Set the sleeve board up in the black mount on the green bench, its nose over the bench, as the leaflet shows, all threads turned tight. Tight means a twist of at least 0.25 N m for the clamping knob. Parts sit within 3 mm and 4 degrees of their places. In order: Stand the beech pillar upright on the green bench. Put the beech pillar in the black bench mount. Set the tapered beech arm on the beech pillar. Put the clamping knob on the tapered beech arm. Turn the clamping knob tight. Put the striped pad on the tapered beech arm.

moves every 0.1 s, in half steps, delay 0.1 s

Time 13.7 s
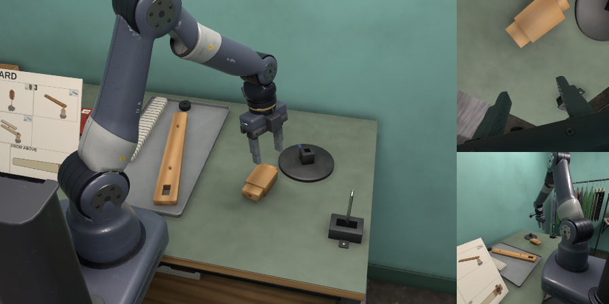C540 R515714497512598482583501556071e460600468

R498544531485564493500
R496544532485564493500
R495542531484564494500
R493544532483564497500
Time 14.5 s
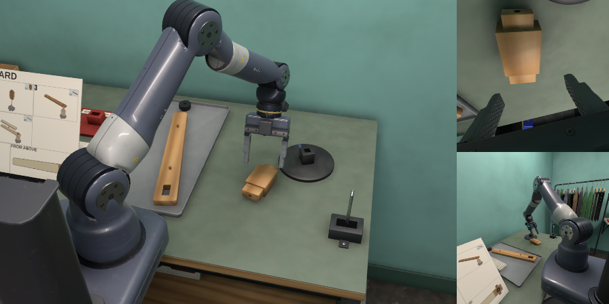C540 R513733511485589456595500468082e476625491

R494532516492532503500
R495532513495522503500
R499520508
hold
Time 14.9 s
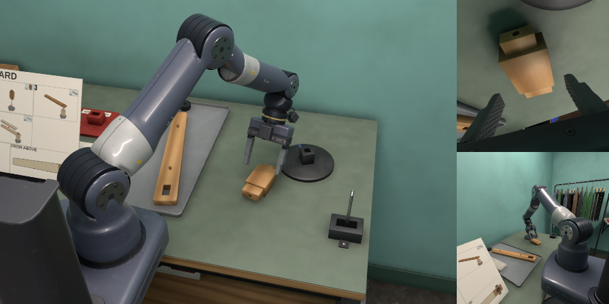C540 R512739514476586456588500452082e481633495

hold
hold
R499498498500502500500
R499502498
R502516499
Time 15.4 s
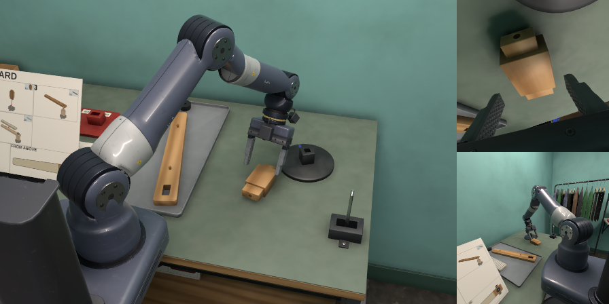C540 R512739514476586456587500452082e481633495

R502530499
R502536499
R500538500
R500534500
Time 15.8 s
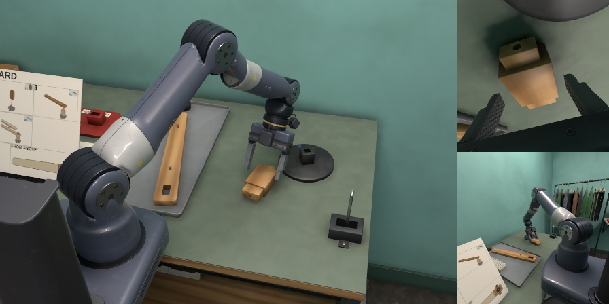C540 R512746514476586456587500451082e483638497

R499530498
R499516498
R499504498
hold
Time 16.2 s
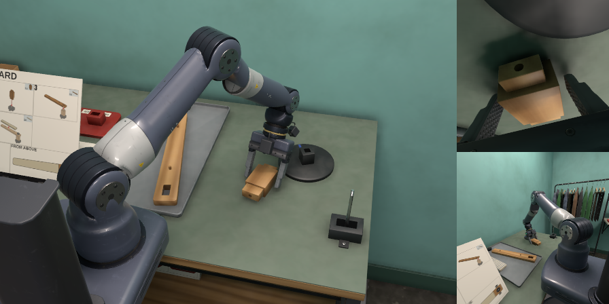C540 R512751514476586456587500452082e484641498

hold
hold
hold
R498498497
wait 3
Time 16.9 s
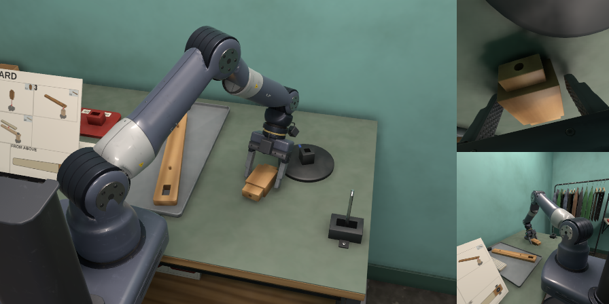C540 R512751514476586456587500452082e484641498

R499498498502500499460
R499498498502500499460
R499498498500500500460
R499500498500500500460
R499500498500500500460
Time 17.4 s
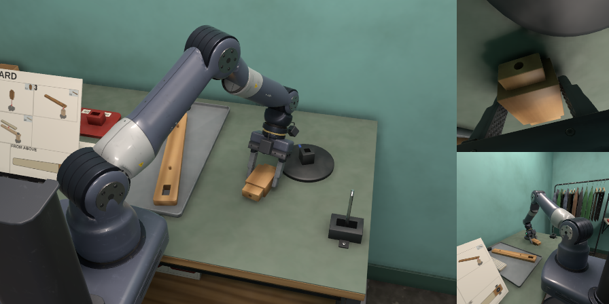C540 R512751514476587456587500452060e483640497

R499500498501500502490
R499488498500500500490
R499468498500500500490
R499454498503498498500
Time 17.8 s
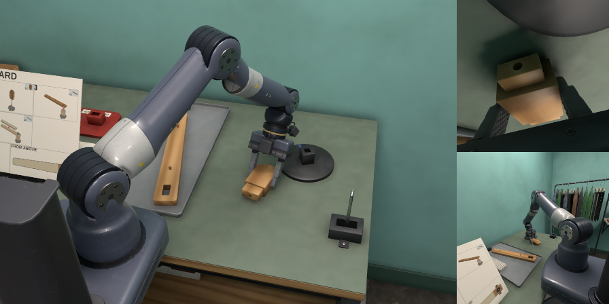C540 R512749514476587456587500452060e483638497

R500456500508498497500
R501462502514496492500
R502468503520492491500
R503472505525490487500
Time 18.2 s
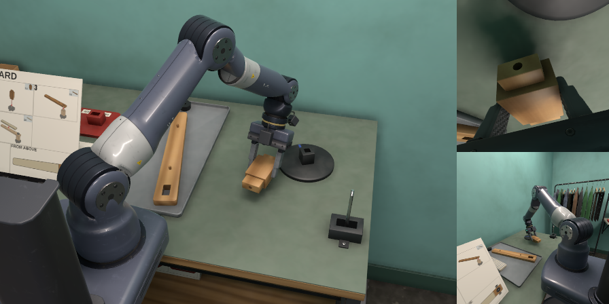C540 R512741514481591463589500454060e479628492

R503476505530490486500
R503478505530490486500
R503482505526490489500
R501488504520492491500
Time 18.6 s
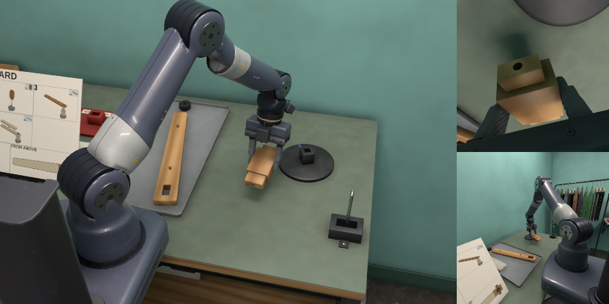C540 R513736516492598481592500461060e474618485

R502490503517494493500
R502490503520494493500
R502488506526492491500
R500486507530490491500
